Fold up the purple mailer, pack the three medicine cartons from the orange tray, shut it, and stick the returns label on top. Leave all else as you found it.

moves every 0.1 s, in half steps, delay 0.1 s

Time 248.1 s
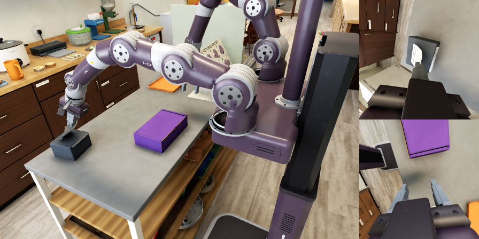C533 R503632518491598485414500551060e538516503 L377632454459590515585543469000e458549421

L506452501
L538464509500502500500
L572482521500504500500
L596490530500506500500
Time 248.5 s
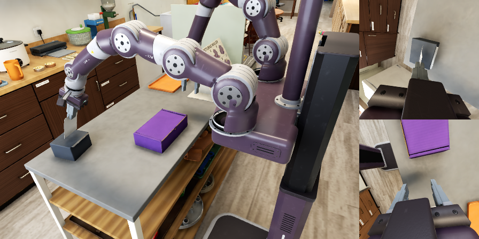C533 R503632518491598485414500551060e538516503 L382624455459590515584544468000e461542421

L610494534499506497500
L614498534497506496500
L614500534497508496500
L612502535497508496500
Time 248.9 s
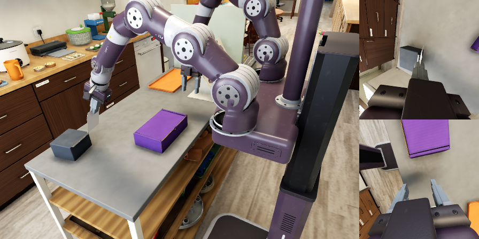C533 R504632518491598485414500551060e538516503 L404623463460590517583543464000e471527425

L613504536497506496500
L613506536500506496500
L614506534500506496500
L614508534500506496500
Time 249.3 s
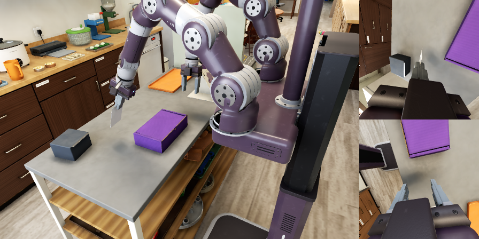C533 R503632518491598485414500551060e538516503 L427623471462591518582542460000e483520429

L614508534499508497500
L614508534499508497500
L609508532501506498500
L586508523501506498500
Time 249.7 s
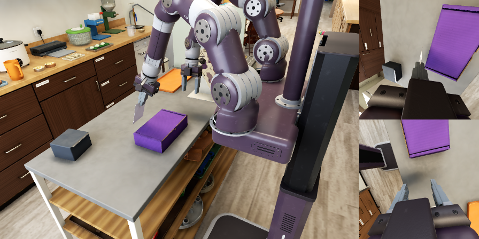C533 R504632518491598485414500551060e538517503 L451625479464591519580541456000e495517433

L559506515
L532504507501502498500
hold
hold
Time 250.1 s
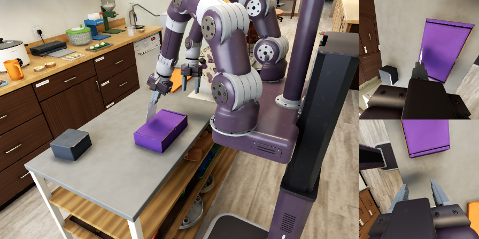C533 R504632518491598485414500551060e538517503 L461626482465591520579541454000e503518435

hold
hold
hold
L502500496
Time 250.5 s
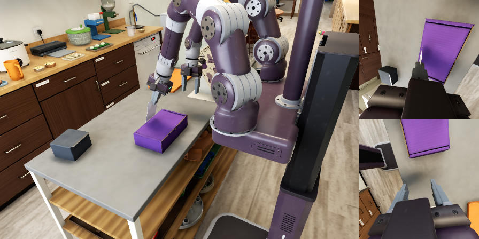C533 R504632518491598485414500551060e538517503 L461626482465592520579540454000e503517435

hold
hold
hold
L504514502
